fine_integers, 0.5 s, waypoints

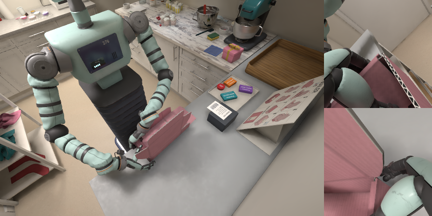R 467 -97 957, -22 92 -33, 85 2 -52, 81, tips 13 -11 103, 18 89 104, 4 89 105. L 371 -102 931, 0 -8 -100, -5 100 -8, 33, tips 12 -8 104, 17 -53 106, 4 -54 105. Base. Camera 748 -173 1676, -50 35 -79, 64 76 -7
46700,-9659,95702,-15874,-11110,-5105,8060,1315,-1083,10280,1764,8870,10401,361,8944,10490,37136,-10220,93126,768,-31364,1256,3279,1212,-794,10421,1739,-5302,10551,370,-5364,10538,0,0,0

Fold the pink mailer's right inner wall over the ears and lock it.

46719,-9677,95683,-15876,-11114,-5105,8060,1287,-1040,10275,1750,8915,10424,367,8949,10485,37179,-10759,93200,694,-31377,-1052,0,1577,-4600,9375,1684,-3097,9568,367,-4145,10022,-1,5,0
